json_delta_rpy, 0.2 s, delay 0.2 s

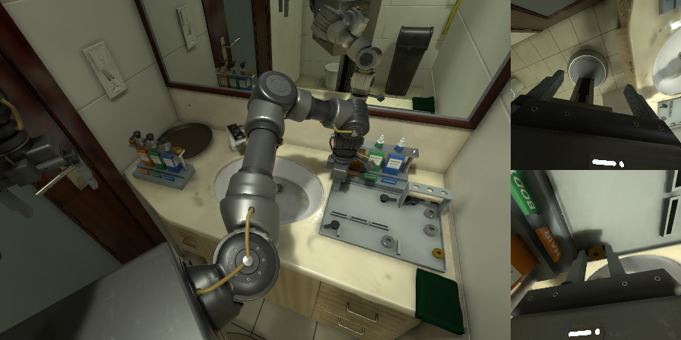R 249 -718 23, 0 0 -100, -55 84 0, 34. L 387 -23 343, 0 0 -100, 0 -100 0, 110. Base. Camera -101 -212 690, 62 -33 -71, -54 -84 -9

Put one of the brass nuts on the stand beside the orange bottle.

{"right": {"position": {"x": 0.7, "y": 0.2, "z": -0.4}, "rotation": {"roll": 0.3, "pitch": -0.4, "yaw": 0.0}, "grip": 0.19}}
